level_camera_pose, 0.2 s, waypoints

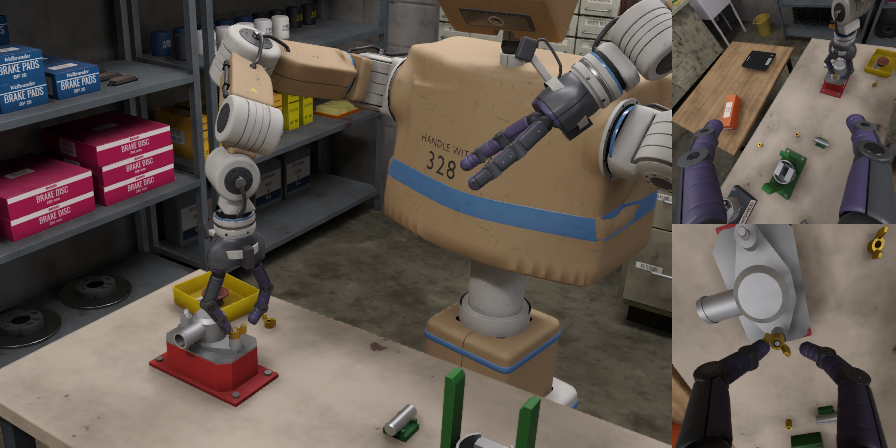R -142 616 1060, 0 100 0, 80 0 60, 31, tips 0 -23 146, 0 24 146. L 162 307 872, -78 62 -5, 10 20 98, 126, tips 0 75 146, 0 -74 147. Base. Camera 1526, 0 40 92, 100 -1 0
R465654515500600500580500560031t500500500i500500500 L540577468422562495510520598126t500500500i500500500 B500500500

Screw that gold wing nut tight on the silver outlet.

R464654516500600500580500560033t500498501i500501500
